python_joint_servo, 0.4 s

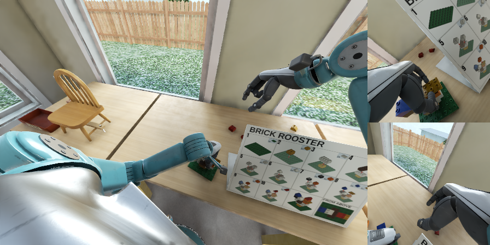R joints 82 5 -44 85 62 -87 34, 540 67 346, -21 31 -93, 82 57 0, 27, tips 15 18 125, 16 75 126, 6 43 74. L joints 22 16 -36 127 3 -95 48, 433 91 86, -3 -16 -99, -100 -6 4, 16, tips 16 -25 107, 17 -66 109, 6 -45 62. Torso joints 252. Base. Head 36 46. Camera 156 47 585, 56 41 -72, 59 -81 0
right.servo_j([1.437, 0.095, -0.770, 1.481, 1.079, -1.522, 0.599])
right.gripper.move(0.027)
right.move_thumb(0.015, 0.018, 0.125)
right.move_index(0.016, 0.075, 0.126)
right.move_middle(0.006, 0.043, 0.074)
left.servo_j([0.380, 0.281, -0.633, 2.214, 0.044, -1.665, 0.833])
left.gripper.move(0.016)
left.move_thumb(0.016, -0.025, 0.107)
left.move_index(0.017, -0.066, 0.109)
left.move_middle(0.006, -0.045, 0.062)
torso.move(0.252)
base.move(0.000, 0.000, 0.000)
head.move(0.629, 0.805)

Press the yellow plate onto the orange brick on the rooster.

right.servo_j([1.437, 0.094, -0.770, 1.478, 1.079, -1.522, 0.597])
right.gripper.move(0.026)
right.move_middle(0.006, 0.044, 0.074)
left.servo_j([0.375, 0.282, -0.635, 2.206, 0.042, -1.654, 0.834])
left.gripper.move(0.001)
left.move_thumb(0.015, -0.030, 0.104)
left.move_index(0.019, -0.055, 0.103)
